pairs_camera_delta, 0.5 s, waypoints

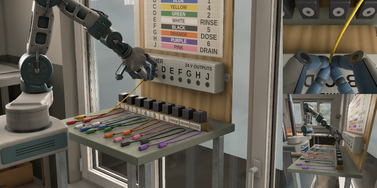R 35 -79 1929, 58 50 65, -15 -71 69, 4, tips 0 -13 156, 14 0 156, 0 10 154, -9 0 154. Base. Camera 523, -2 -97 -23

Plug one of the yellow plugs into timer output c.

position x=+0 y=+1 z=-1 rotation rx=+0.3 ry=+0.1 rz=-0.4 grip=-4 thumb thumb_x=+0 thumb_y=+13 thumb_z=-7 index index_x=-20 index_y=+0 index_z=-11 middle middle_x=+0 middle_y=-14 middle_z=-8 ring ring_x=+13 ring_y=+0 ring_z=-8 | base forward=+0 left=+0 turn_left=+0.0
